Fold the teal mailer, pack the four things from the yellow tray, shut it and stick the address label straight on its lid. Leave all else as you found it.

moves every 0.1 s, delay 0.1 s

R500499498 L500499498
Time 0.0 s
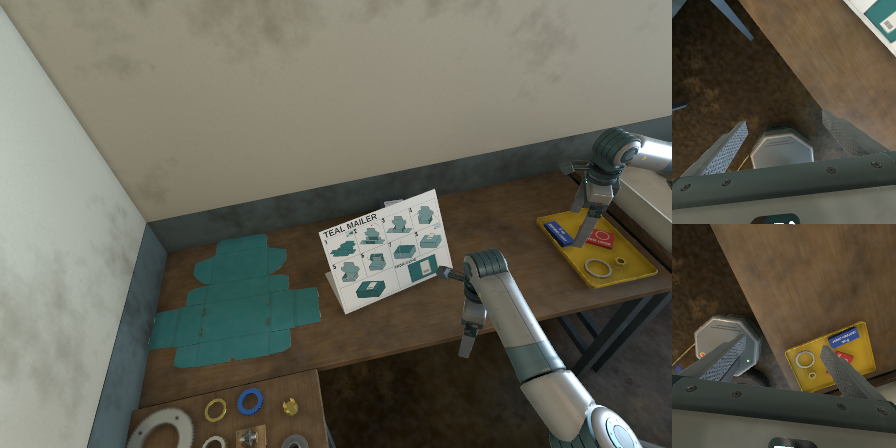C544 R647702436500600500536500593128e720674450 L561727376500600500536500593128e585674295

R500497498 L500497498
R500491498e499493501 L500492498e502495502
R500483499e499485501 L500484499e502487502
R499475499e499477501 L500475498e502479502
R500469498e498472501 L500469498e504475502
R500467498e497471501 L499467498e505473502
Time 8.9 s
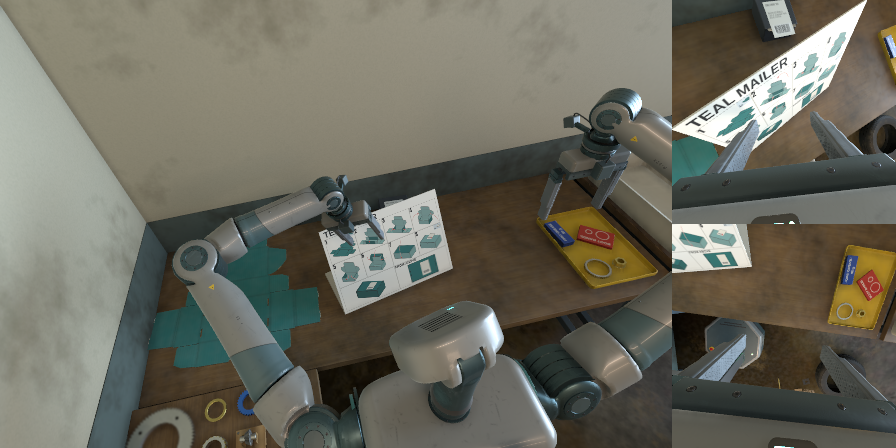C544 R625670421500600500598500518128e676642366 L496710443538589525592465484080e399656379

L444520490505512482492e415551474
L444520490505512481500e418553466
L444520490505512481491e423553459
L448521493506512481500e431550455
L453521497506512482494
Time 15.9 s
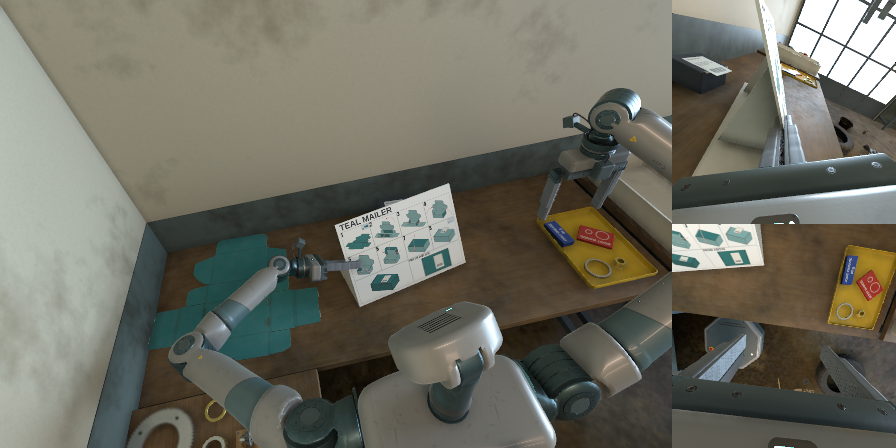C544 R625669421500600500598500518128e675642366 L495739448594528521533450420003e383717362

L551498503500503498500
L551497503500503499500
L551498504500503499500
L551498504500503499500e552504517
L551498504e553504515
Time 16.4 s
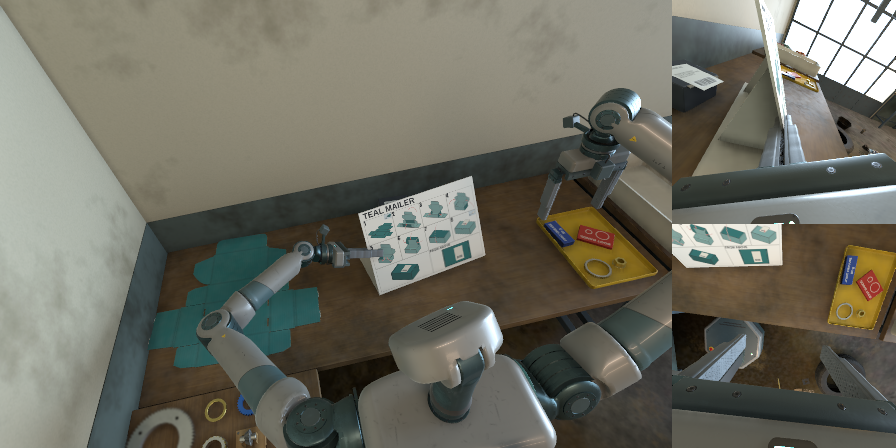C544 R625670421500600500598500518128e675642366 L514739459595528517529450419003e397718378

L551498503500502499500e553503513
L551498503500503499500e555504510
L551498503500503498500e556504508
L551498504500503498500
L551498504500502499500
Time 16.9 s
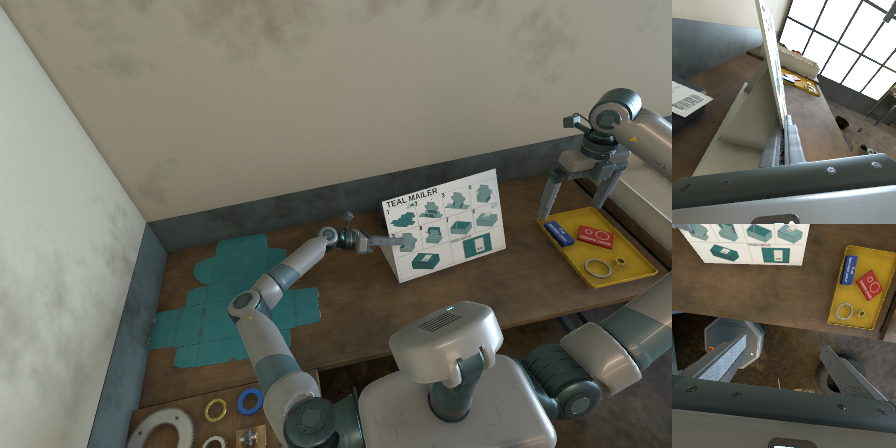C544 R625670421500600500598500518128e675642365 L534739470595528513525450417003e415718393

L551497503500502499500
L551497503500502499500
L550498503500502499500e565498496
L548497504500502498500e564498492
L544498503500502498500e562503487
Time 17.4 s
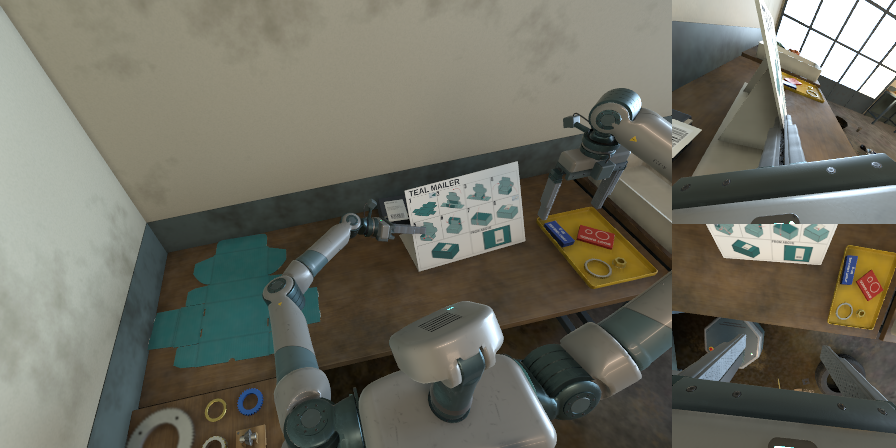C544 R625670421500600500598500518128e675642365 L553739481596528508522450416003e438718403

L536498502
L527498501500501499500
L516498500
hold
hold
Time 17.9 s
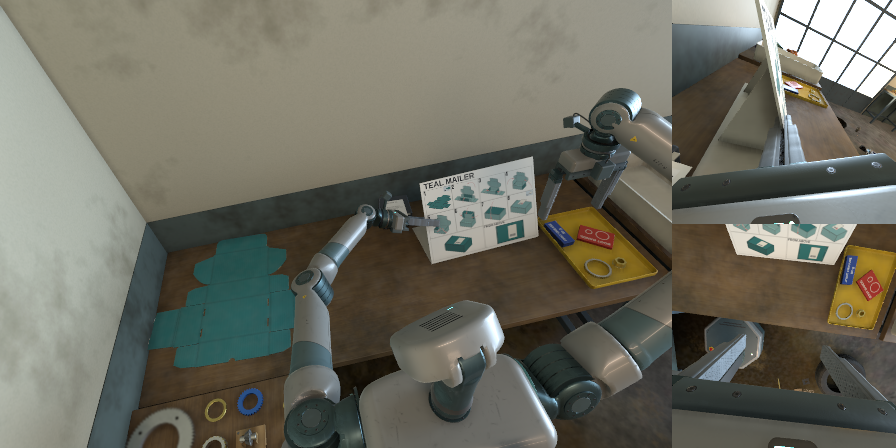C544 R625670421500600500598500518128e675642366 L565739487596528506520450416003e458717408

hold
hold
hold
L499498499500500499511
L498499499500500499531
L497499500
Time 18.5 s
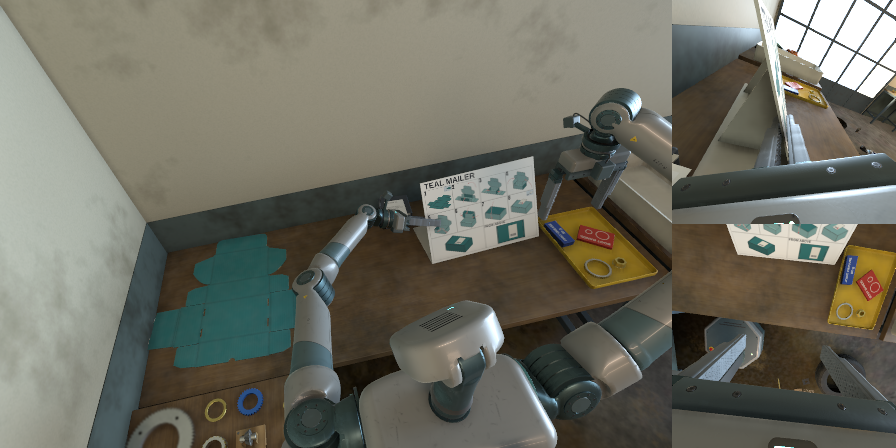C544 R625670421500600500598500518128e675642365 L565739487596527506520450416026e459717408

L494499501
L484494505
L471491509
L455487514
L444487517500499501505e452496512
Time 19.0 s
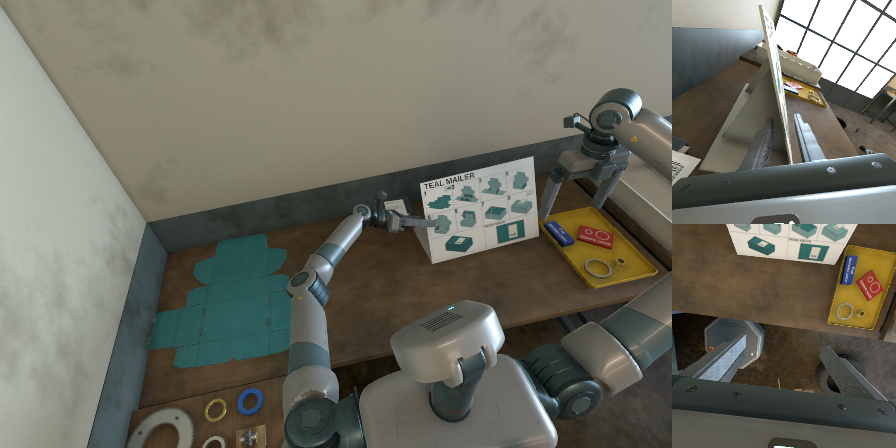C544 R625670421500600500598500518128e675642366 L559738487596527507520450416034e455718407

L436493517499496505500e440491513
L431499515498493510504e431484512
L429506512497491514500e429479509
L427510510497490516505e430475505
L427512510496489517500e435474501
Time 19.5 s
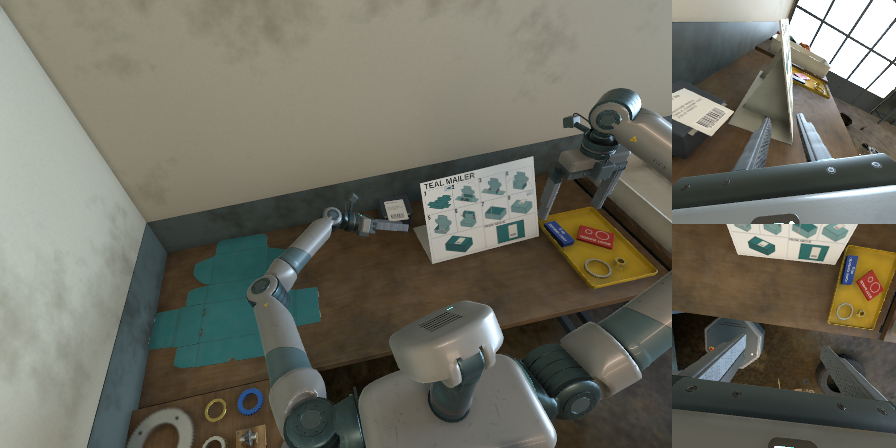C544 R625670421500600500598500518128e676642365 L531737482592537513532447421048e428713401

L427512510496489517504e440472498
L427513510496489517500e444469495
L427512509497490517505e449468493
L426512509497490517500e453469491
L426512509497489517504e456470489
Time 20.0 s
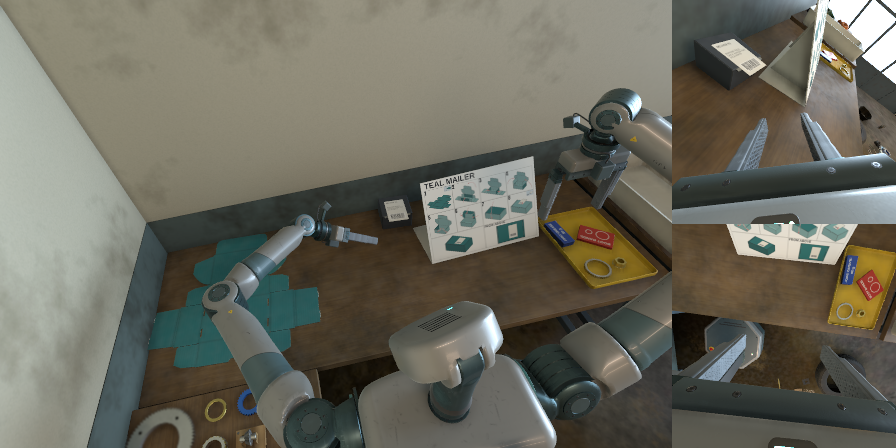C544 R625670421500600500598500518128e676642365 L501743474580557521555446437057e404700389

L426512510497489517500e459474487
L426512509497489517505e462476487
L425512509497489517500e465476485
L425512509496489517505e470478486
L425511510496489517500e473480486
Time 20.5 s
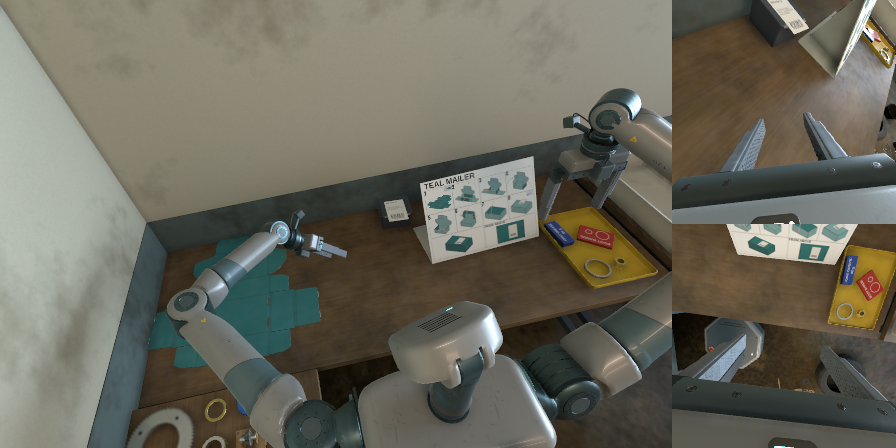C544 R625670421500600500598500518128e676642366 L471748465562575523575451455071e389689376

L425511509496489517504e475483486
L425511508497489517500e477483486
L425511508497489517505
L425511508497489517500
L425511508497489517504
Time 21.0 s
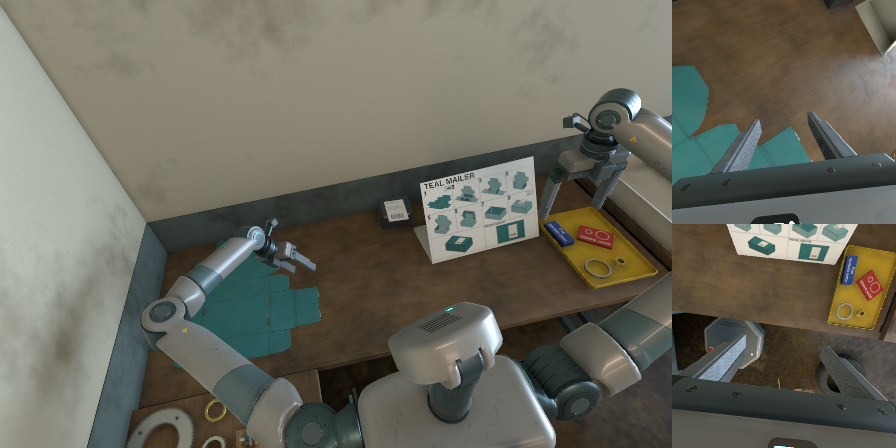C544 R625670421500600500598500518128e675642366 L440753455542588520590463476080e381681365

L425511508497489517500e486491490
L424511508497489517505e488491491
L424509508497489518500e491489492
L424510507497488518504
L425509507497488517500
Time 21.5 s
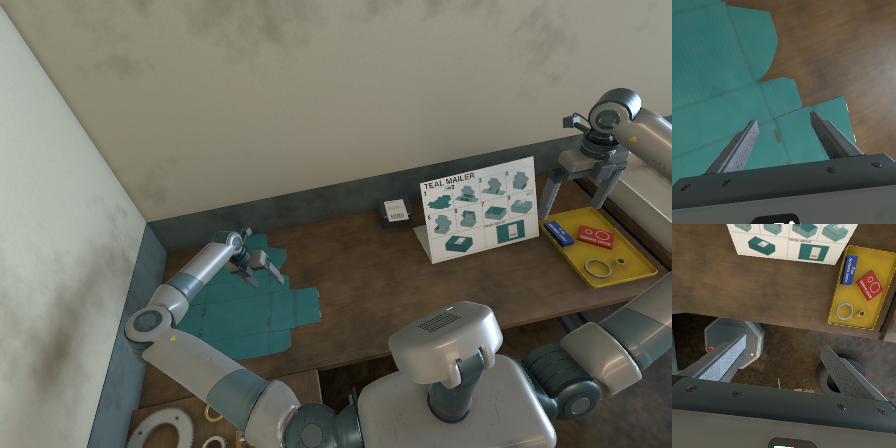C544 R625670421500600500598500518128e676642366 L409758446520597512598480495093e376677356

L427509507497489517503
L436507506497491515500e499496498
L449505505498492512500
L468502503499495508500
L484501500
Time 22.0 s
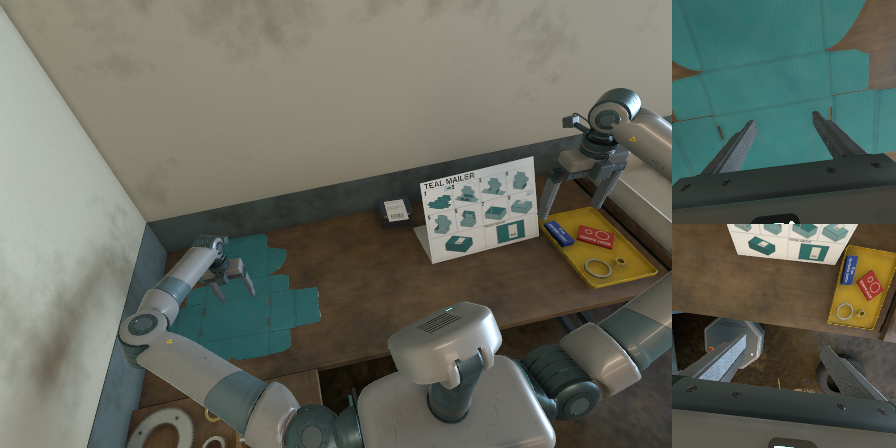C544 R625669421500600500598500518128e675642366 L383762437502600501599498511096e375676353

hold
hold
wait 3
L501499500
hold
L501500499
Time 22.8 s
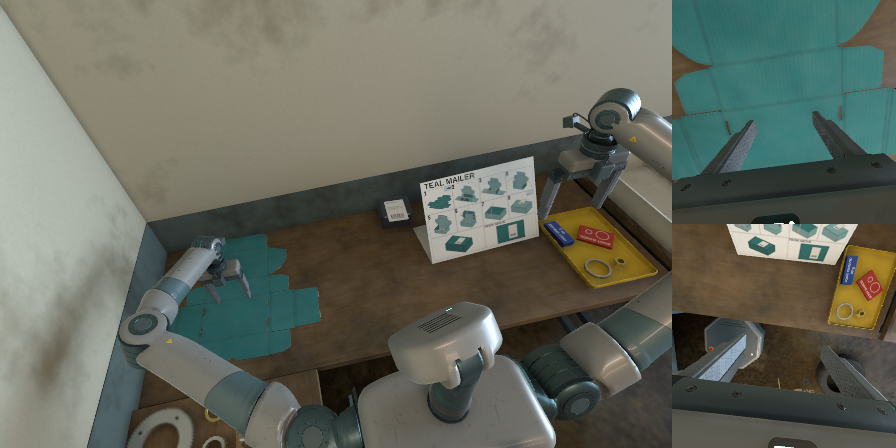C544 R625669421500600500598500518128e675642366 L381762436500600500599500512096e375676353

hold
hold
L500499499
hold
L500501499
L499512500
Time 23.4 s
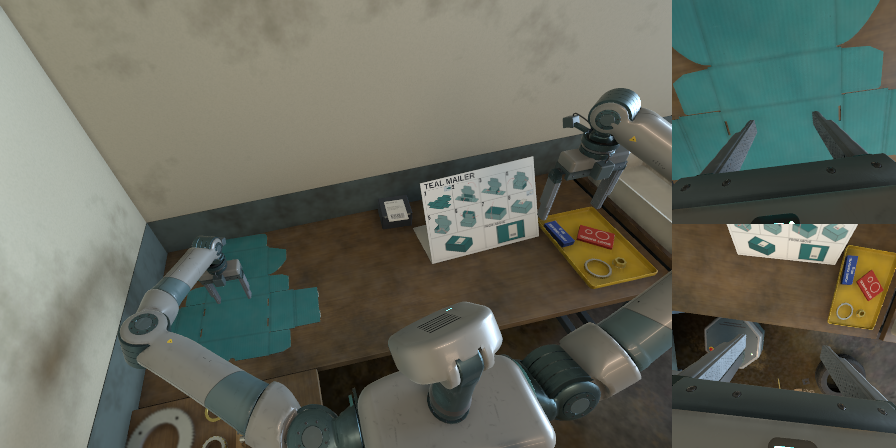C544 R625669421500600500598500518128e675642366 L381762436500600500599500512096e375676353

L499523501
L499529501
L500525500
L507516497
L515507494
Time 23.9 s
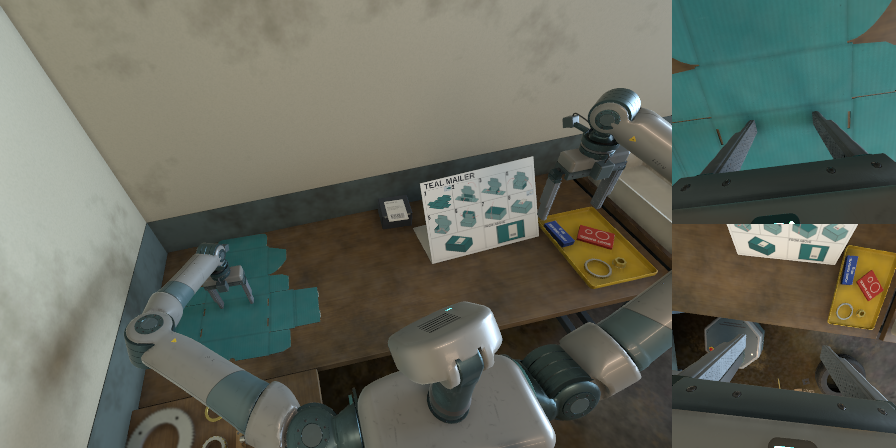C544 R625669421500600500598500518128e675642366 L381771437500600500599500513096e375680355

L524505490e508499506
L529505488e509496506
L531505486
L531505486
L531505486500499500500
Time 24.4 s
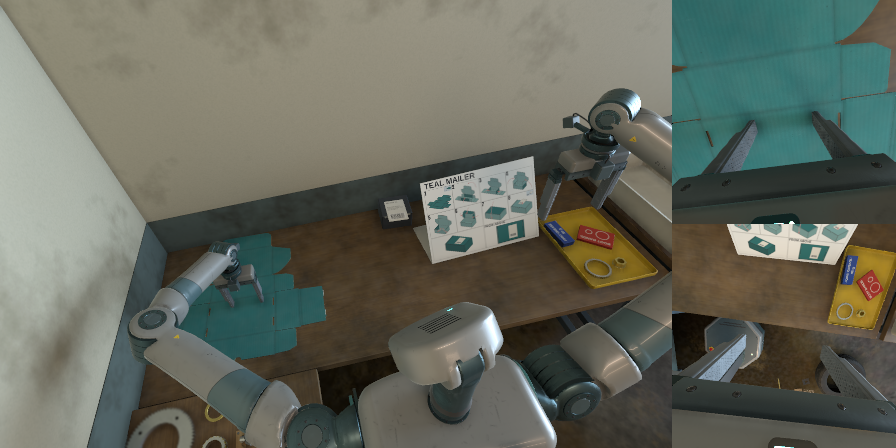C544 R625670421500600500598500518128e675642366 L391771438500600500599500513096e376679357

L531505486
L531505486
L529505487
L521505490
hold
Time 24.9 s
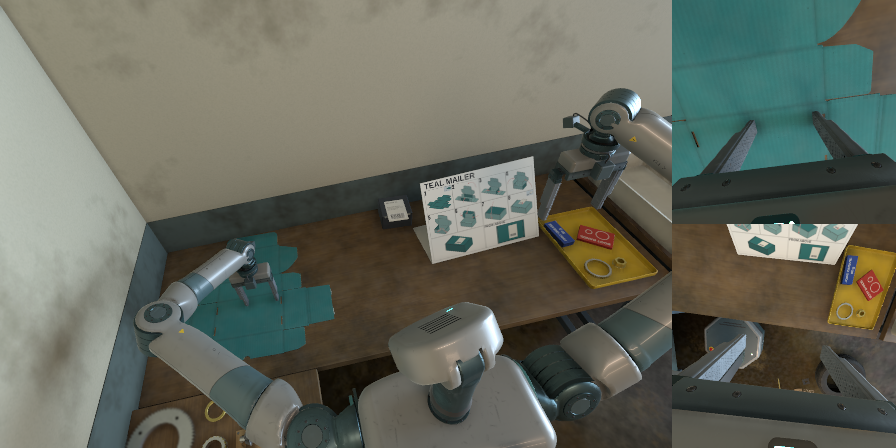C544 R625670421500600500598500518128e675642366 L405771439500600500599500513096e379678361

hold
hold
hold
hold
R487507508500500500496 L500495498
R474516518500500500490 L498486499499500500490e500493499
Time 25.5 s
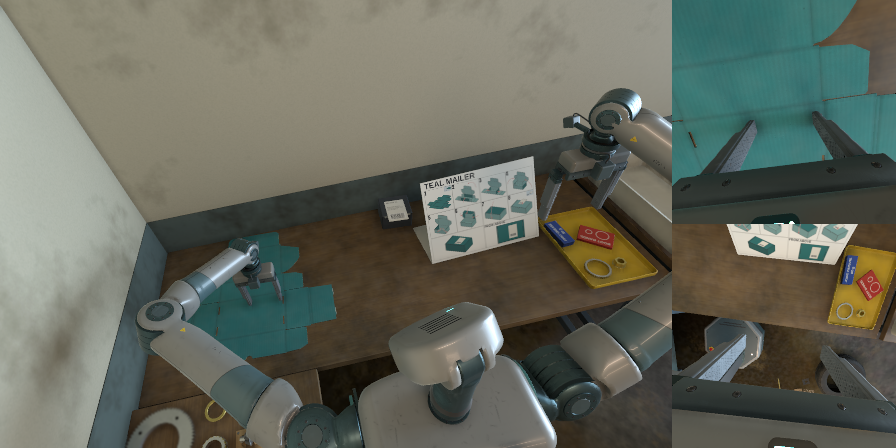C544 R625670421500600500598500518128e675642366 L406771439500600500599500513096e379678362

R461524527500500501500 L485482507499500499500e496492496
R454528530501500501494 L470483515500500498477e491494493
R450530532 L455487522500500497500
R449531533501501501494e487483536 L447488527499500497486
R449531534e485483539 L443488530499500497500
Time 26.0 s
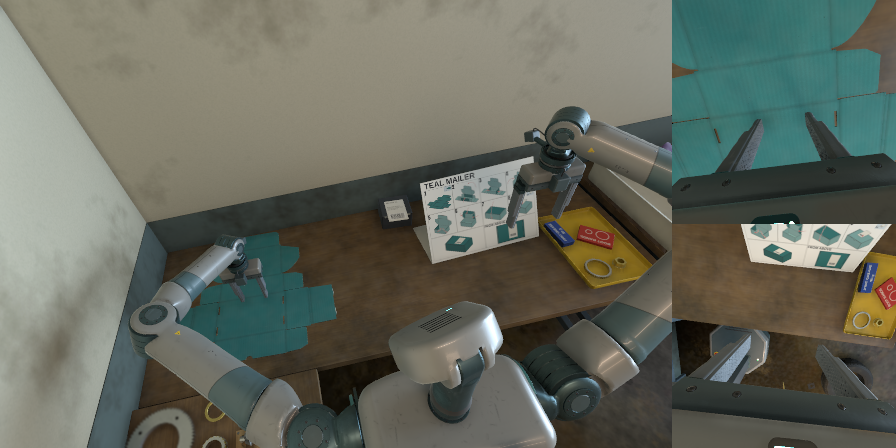C544 R605680425500600500598500518106e669638373 L395766439502600500599498513059e378676359

R450532535501501502494e483484542 L441489531499500497487
R450532535e481487545 L441492530499500497500
R450532534501500502495e479489547 L442495530500500497489
R450531533501500502500e477491549 L443499529500500497500
R451530533501500502494e475492549 L445502528500500498494
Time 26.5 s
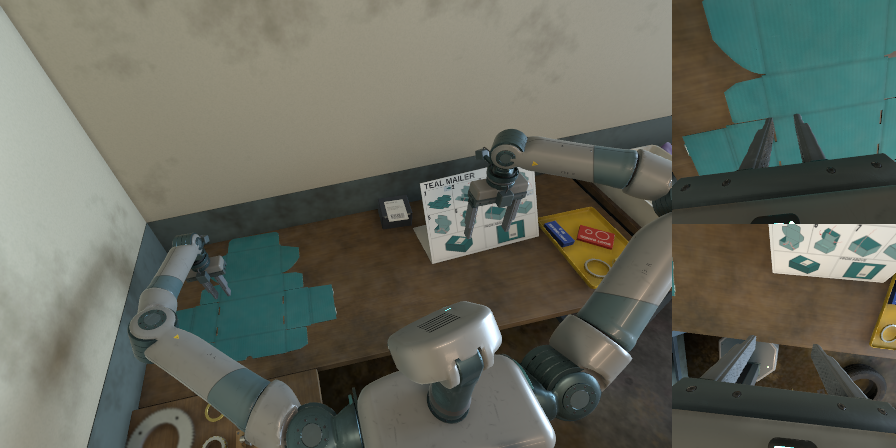C544 R579694430498600499599502517095e655631385 L367762441508600501599492513034e377679358

R451531534e473494551 L451503525
R451531534501500502494e471497552 L461503520500500499500
R451532535e469500553 L475502513
R451532534501501502494e467503553
R451532534e465506552 L497499501
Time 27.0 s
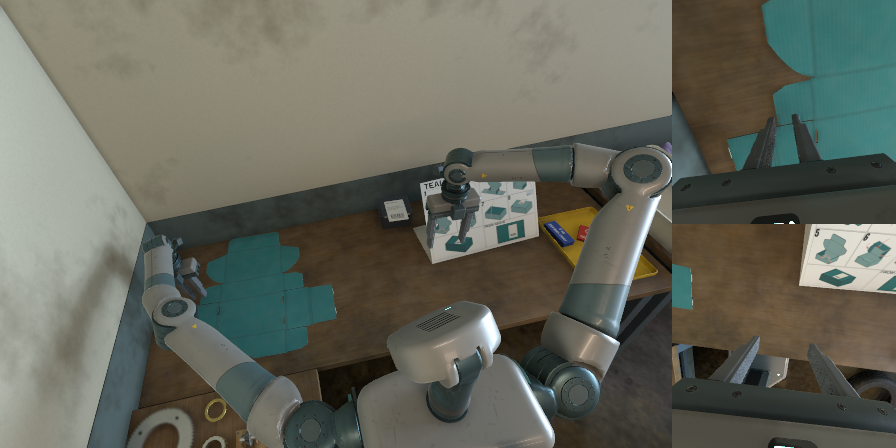C544 R554708435497600499599503517077e636628400 L347764443512599501598488513028e383686368

R450531534502501502494e463508551
R450531535e461511550
R450531535502500502495e459514549
R451531535e457517548
R451531535501500502494e456520546
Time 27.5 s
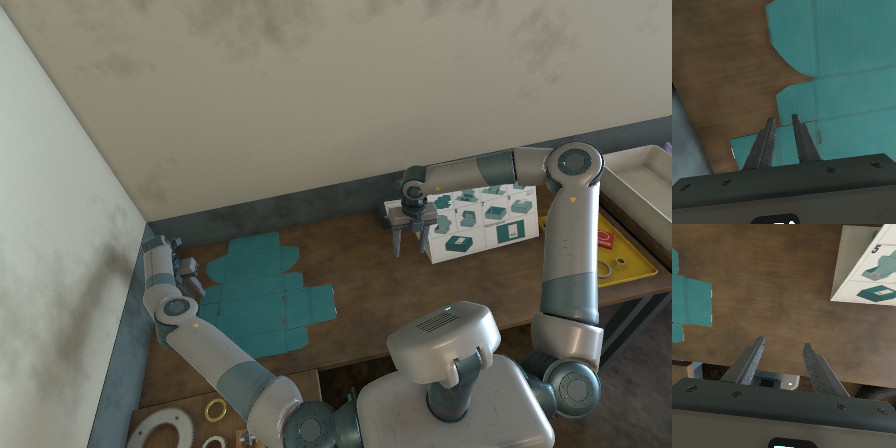C544 R529721440495600499599505516066e612631413 L346764443511599501599489513028e384687369

R451531535e455522544
R451532535501501501494e454525542
R450532535e452527540
R450532534502500501494e451530537
R451531535502500502500e451532534
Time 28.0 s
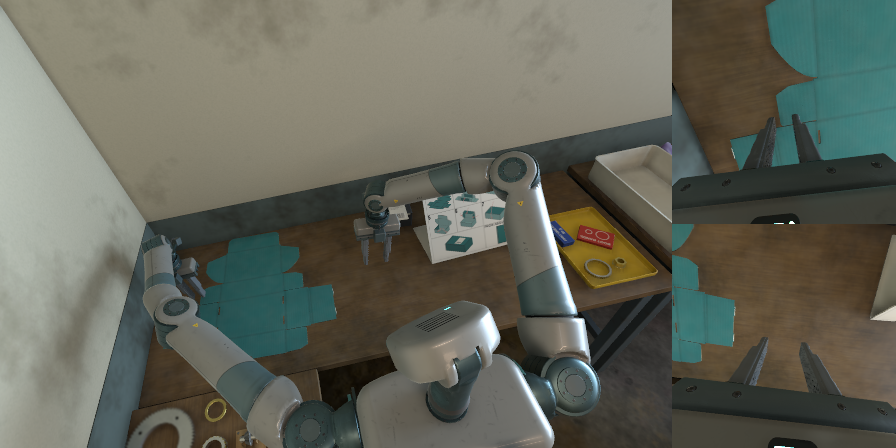C544 R503735445494600498599506515048e587639421 L346764443511599501599489513028e384687369

R451531535502500502494e451535531
R452531535e448537529
R451531535501501501495e445540526
R451531535501501501500e443543523
R451531535502501501494e441546520
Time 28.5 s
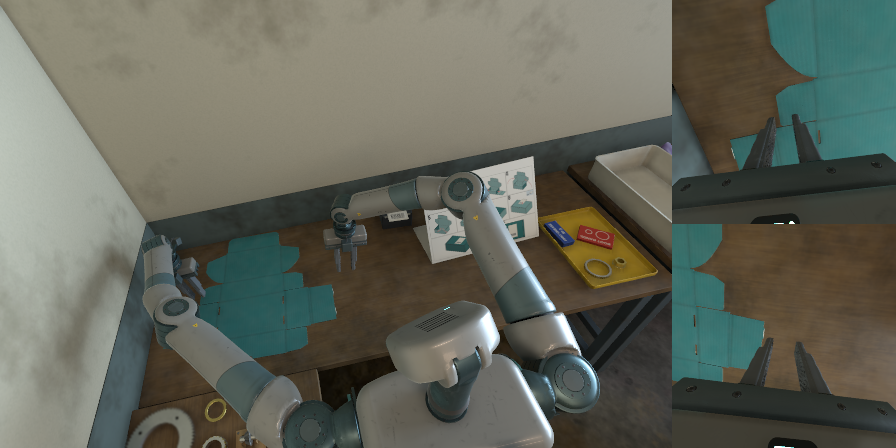C544 R478749450492600498599508514037e563653424 L346764443511599501599489513028e384687369

R451531534502500501500e437549516
R453530533502500501497e436552511
R459526529e438549506
R466520524
R479512515
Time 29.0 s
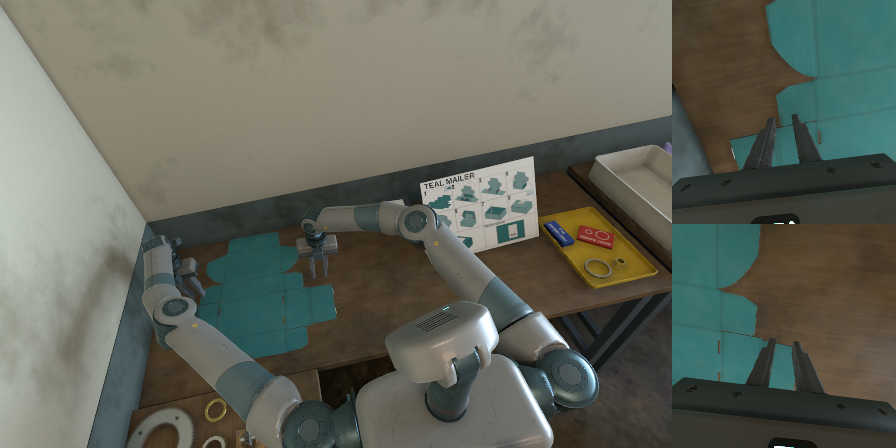C544 R452763455491600498599509514028e533676418 L346764443511599501599489513028e384686369

R490505507501500501500
hold
hold
hold
hold
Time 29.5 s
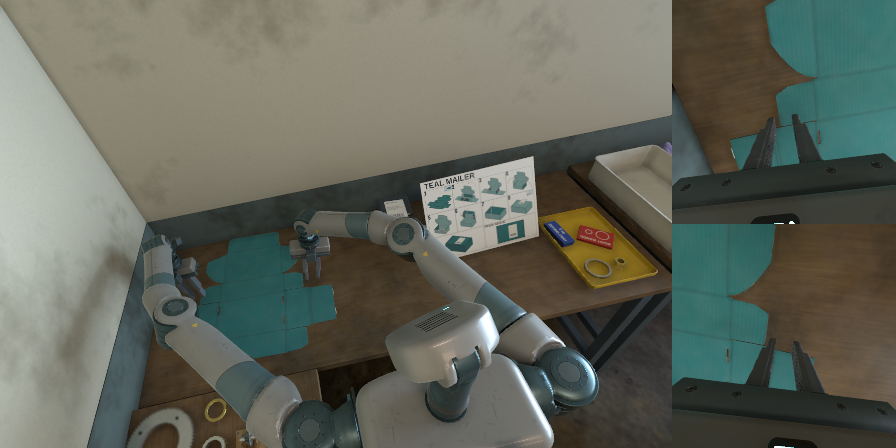C544 R449764456490599498598510514028e529679416 L347764443511599501599489513028e384686369

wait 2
R502498498 L502498496
R502498497
L501498496
hold
L501498497
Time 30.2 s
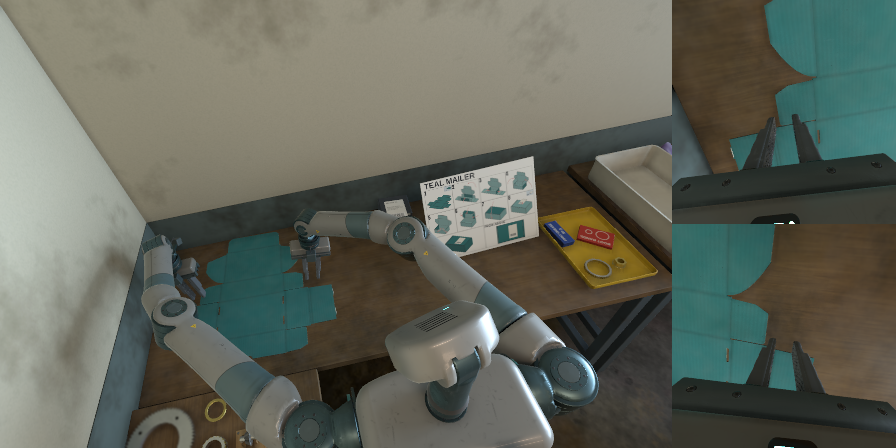C544 R449764456490599498598510514028e529679416 L347764443511599501599489513028e383686368

hold
hold
R501509498501501500500 L502508498
R501518498 L502517498
R501523498 L502522498
R501520499 L502519498
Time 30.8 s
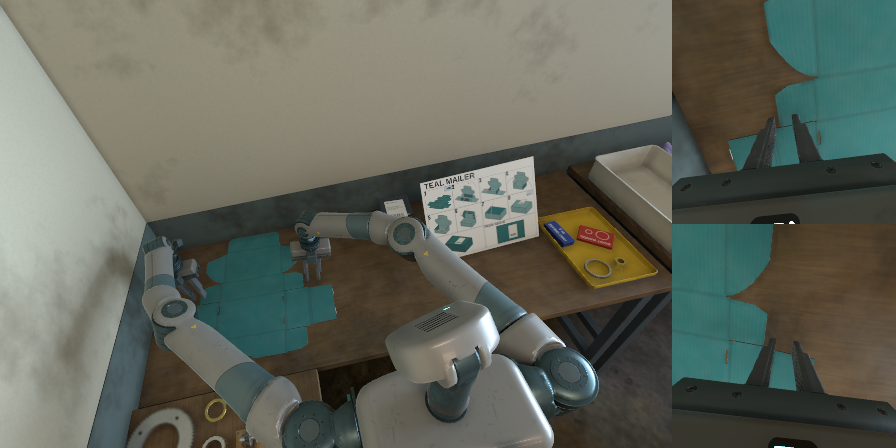C544 R449766456490599499599510513028e530680416 L347767442511599501599489513028e383687368

R501512499 L502511498
hold
hold
hold
R501500498 L504500497
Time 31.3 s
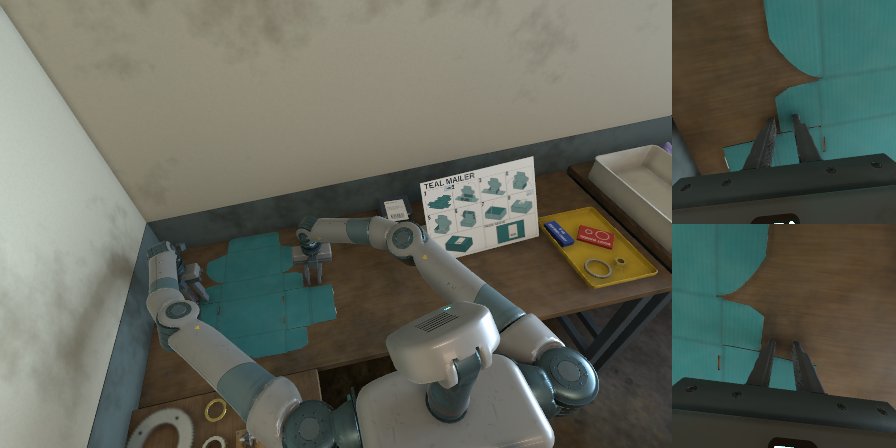C544 R449771456490599499599510513028e529684416 L347771443511599501599489513028e384690369

L506499496500500500500
L508499495
L509499495
L510499494
L511499494
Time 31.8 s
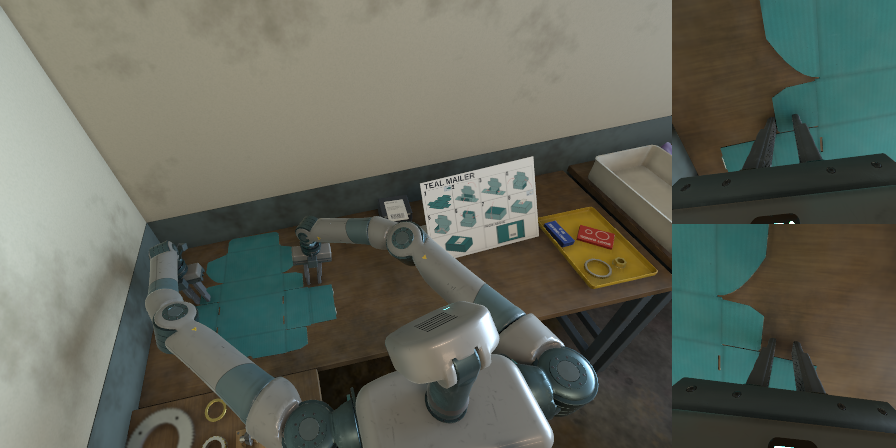C544 R449771456490599499599510513028e529683416 L349771443510599501599490513028e382689368

L514499492
L518499491
L522499489
R502499497 L526499488500499500500
R506499496 L530499486e495492496
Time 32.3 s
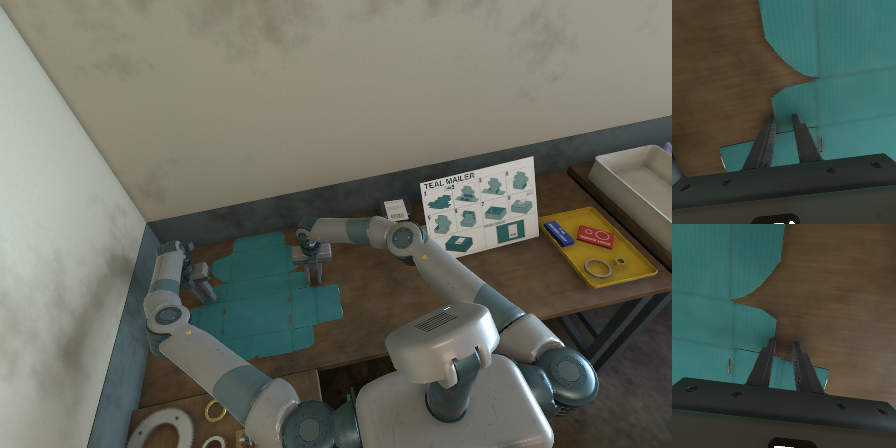C544 R449771456490599499599510513028e529683416 L355771443510599501599490513028e380688364

R512499493 L534499485
R524499490 L538499483
R535499486500499500500 L542499482
R542499484 L546499481500499499500
R544499482 L548499480
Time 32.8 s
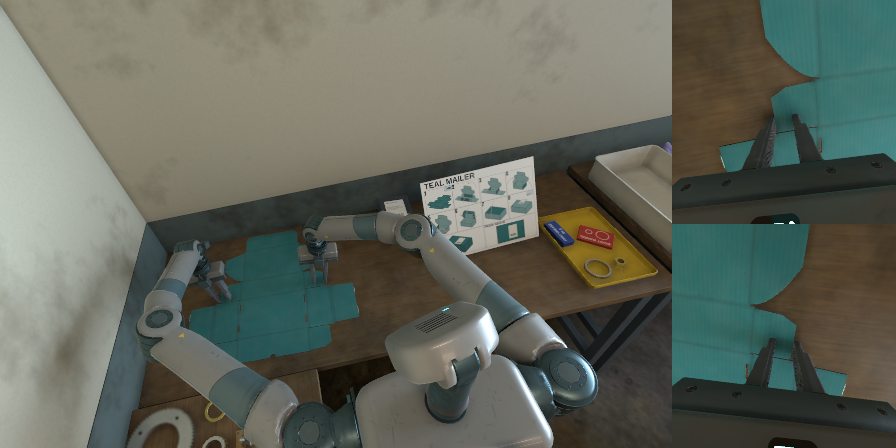C544 R456771456490600499599510514029e537680420 L370771443509600501599491514029e378684360

R545499481500499501500 L550499479e505495503
R546499481 L550499479e507494504
R547499481 L551499479e510494506
R547499481500499501500 L552499479
R547499481 L552499479499499498500
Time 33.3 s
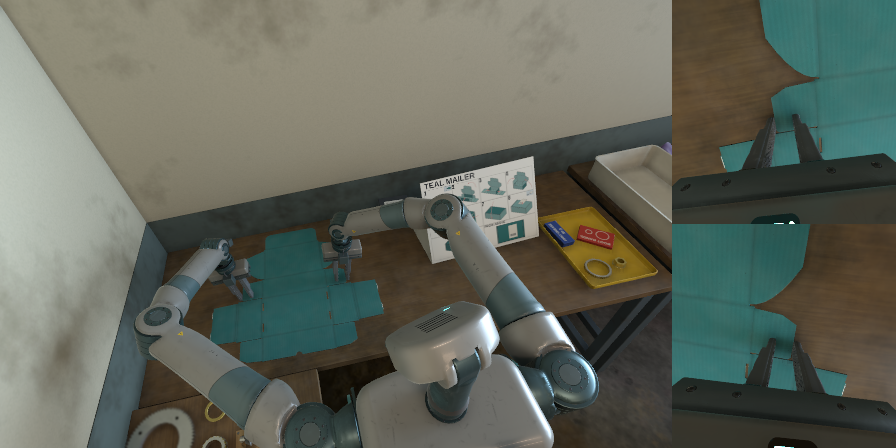C544 R477771458490599499598510515029e557672428 L390771444509600502598491515029e378681361

R547499481 L551499479
R547500481 L551499479
R547500482500499500500 L551499479500499499500e519496511
R546500482 L550499480e520495511
R545500483 L549499480e522496512
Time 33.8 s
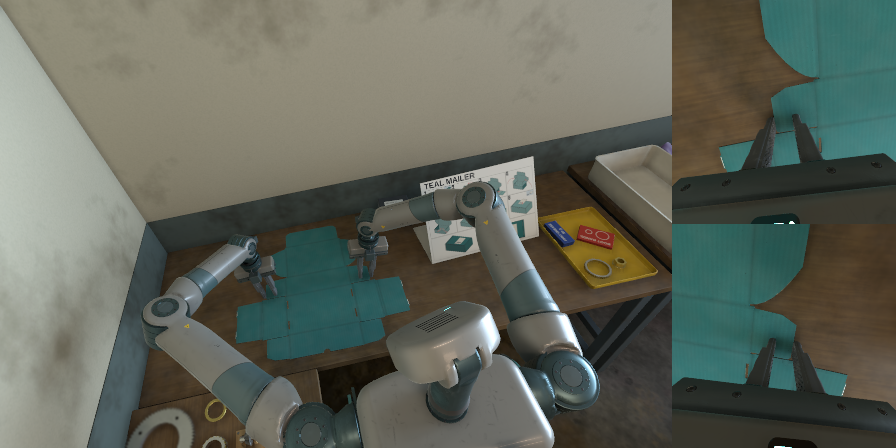C544 R498771459490599499598510515028e577668431 L412771445509600501598491516030e382679366

R542499484500499501500 L546499482e521498511
R538499485 L542499483e520499510
R533499487 L537499485500499498500e518500509
R528499489 L532499487e517499508
R522499491 L527499489e515500507
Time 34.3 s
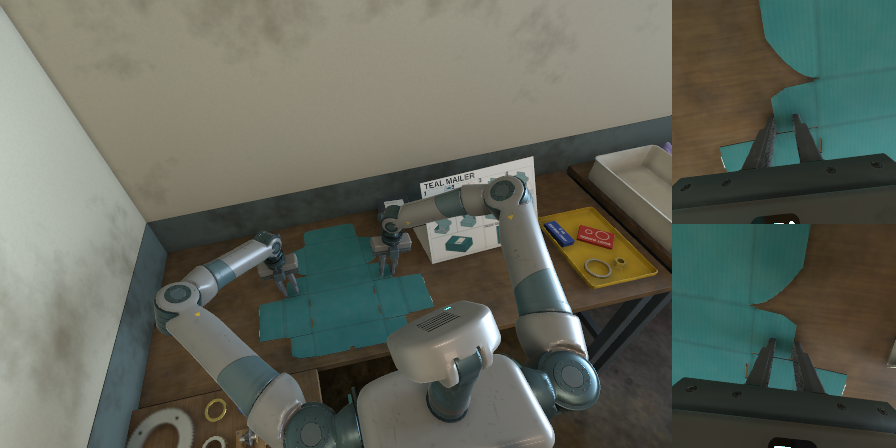C544 R517771461490599499598510517029e594665431 L431771445509600502598491517029e387677373

R517499492 L522499491
R512499494 L516499493
R508500496 L512499496
R507500497 L506499498
R506500498 L501499500
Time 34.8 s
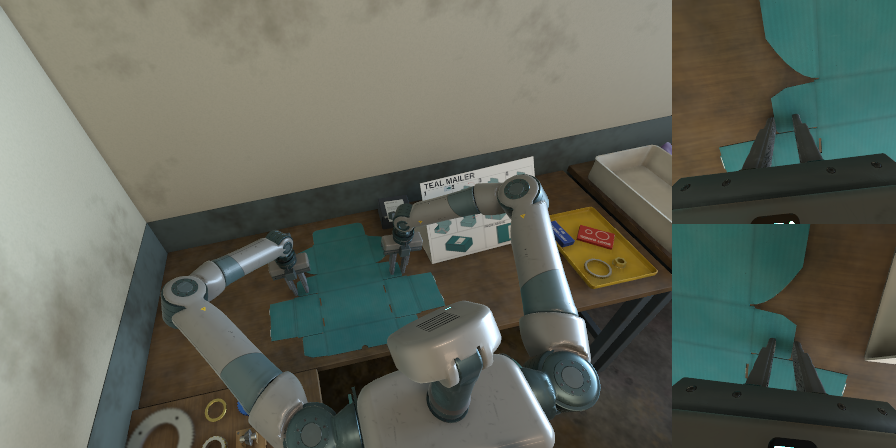C544 R525771461490599499598510517029e601665430 L439771446509600502598491518029e390676376

L499499500
R503500499500499500500
R502500499
hold
R501500499500500500500
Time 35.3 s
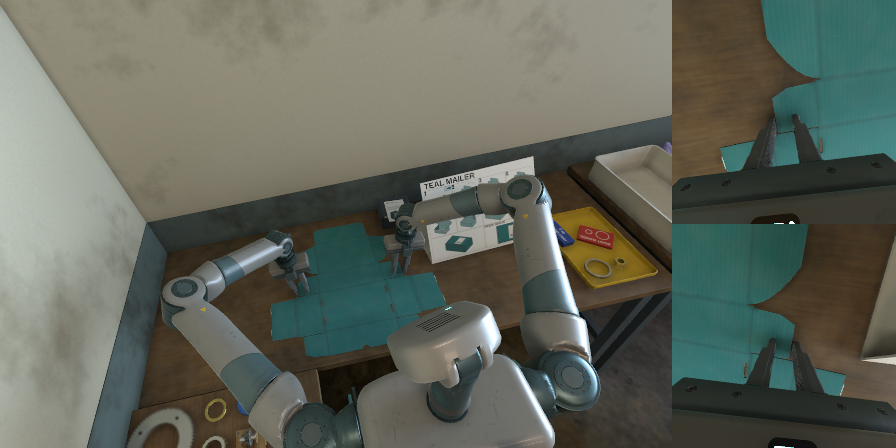C544 R527771461490599499598510517028e602665430 L439771446510599502598490517028e390676376

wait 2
L501499500
R500499498500501500500 L502499501500501500500
R497499498 L505499500
R494499499 L507499498
R494499500 L507499498
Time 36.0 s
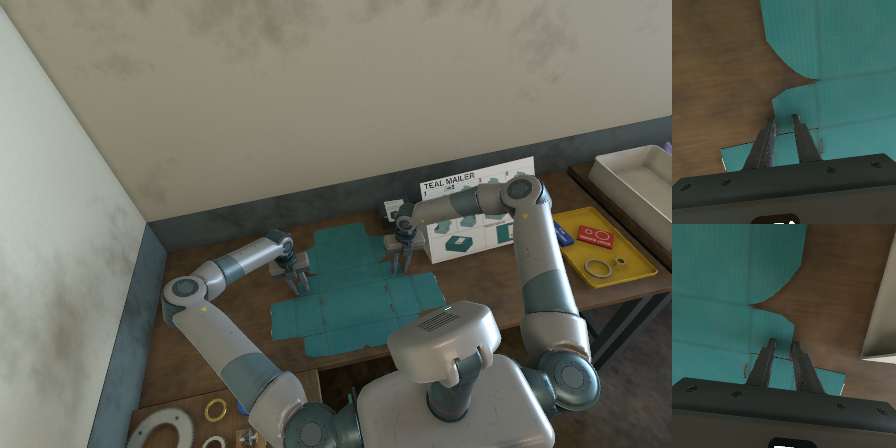C544 R526771461490599498598510516029e602665430 L440771446510599502598490517029e391676376

R496498500 L504498498
R496496500 L504496498
R496493500e497497501 L503493498
R496489500 L504489498
R496486500 L505486498
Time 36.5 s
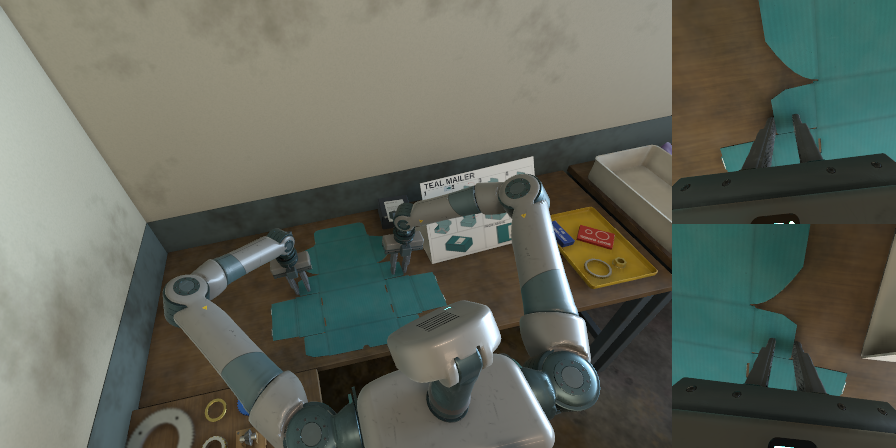C544 R526771461491600499598509516030e601664430 L440771446509600502598491517029e391676377

R494483500 L507483497
R492481501 L509480497
R489479502 L511478496
R486478503 L514478495
R482478504 L518479494
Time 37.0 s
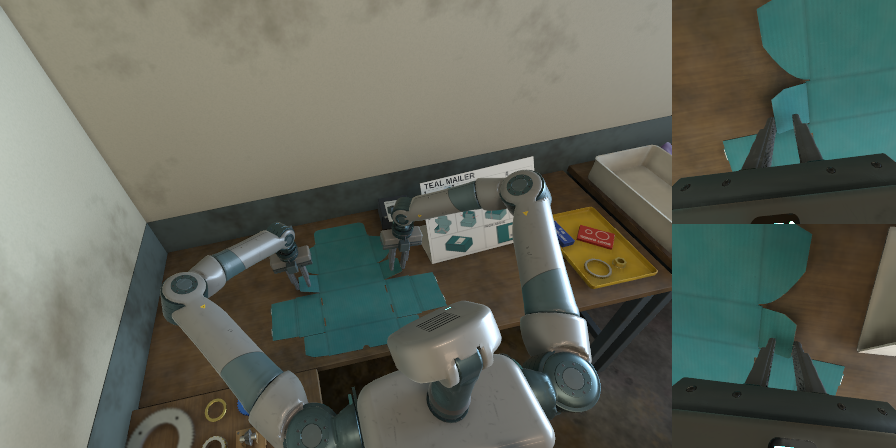C544 R524764460491600499598509516030e601660429 L442763447509600502598491517030e391673376

R479480505 L521480494e515489504
R475483506 L526483492
R471487507 L529487492
R469493507e477499512 L531493491
R468499508 L532499491
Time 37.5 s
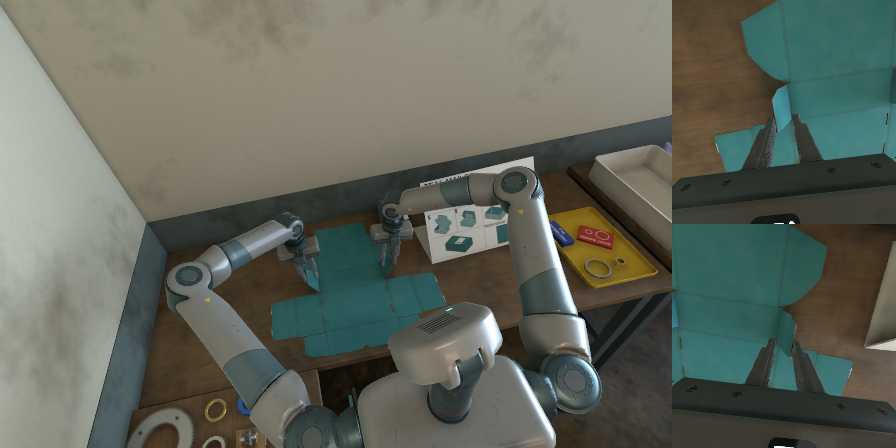C544 R515755459491600499598509516029e595656428 L450755448509600502598491517029e395668379

R468504508501500505500 L532504491499500495500
R468509508502500508500 L532509491498500492500
R470515507503500510500 L530515492497500490500
R473520506503500511500 L528520492497500490500
R478525505503500511500 L523525494497500490500e501522504
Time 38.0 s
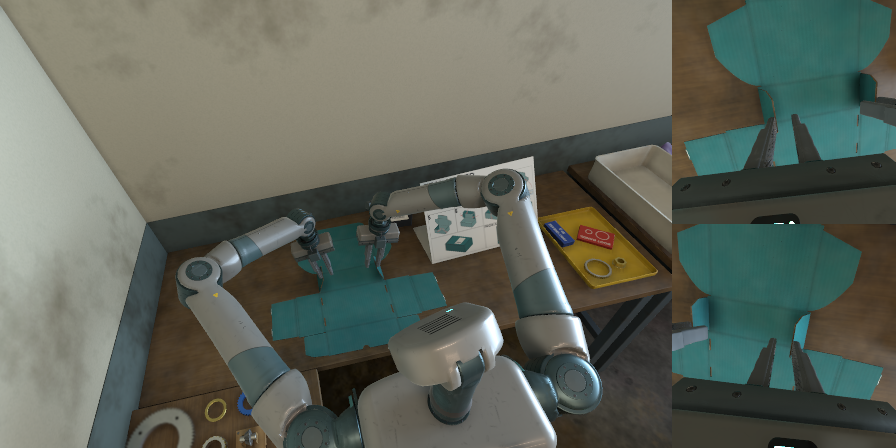C544 R502755457483598498597518516026e587658429 L464754450517598503597483517026e400669384

R481526505503500511500 L520526495497500489500
R485519503503500510500 L515519495498500490500
R489518500503500508500e506520502 L510518494499500491500
R494516500 L506516496499500494500
R497513500501500503500 L504513498
